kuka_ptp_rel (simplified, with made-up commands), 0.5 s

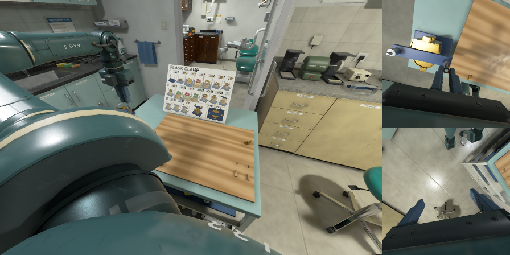R joints -20 138 36 111 -46 80 -139, 384 -244 326, 0 0 -100, 0 100 0, 110. L joints 55 124 -61 95 -72 87 12, 193 636 237, 0 0 -100, 59 -81 0, 14. Torso joints 438. Base. Head 50 40. Camera 83 65 515, 49 59 -65, 77 -64 0

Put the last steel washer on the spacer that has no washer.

R: PTP_REL {A1 -0.06, A2 0.01, A3 -0.02, A4 0.04, A5 -0.05, A6 -0.09, A7 0.03}
L: PTP_REL {A1 1.90, A2 0.03, A3 -2.35, A4 1.48, A5 -1.49, A6 -1.80, A7 0.73}
L: GRIP(11.1)
